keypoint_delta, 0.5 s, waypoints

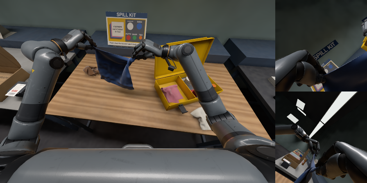R -12 289 426, -78 60 16, -59 -80 13, 0, tips 16 40 124, 24 53 125, 6 49 126, -14 43 56. L -238 261 478, 34 72 60, -35 69 -63, 0, tips 16 -41 125, 24 -53 125, 6 -46 124, -14 -43 56. Base. Head 0 55. Camera 661, 0 82 57, 100 0 0

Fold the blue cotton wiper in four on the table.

R491572506479474503484471506t502521492i499489496m500491495r500500500 L525476501477506502474507505t502478492i499511496m500507497r500501501 B500500500
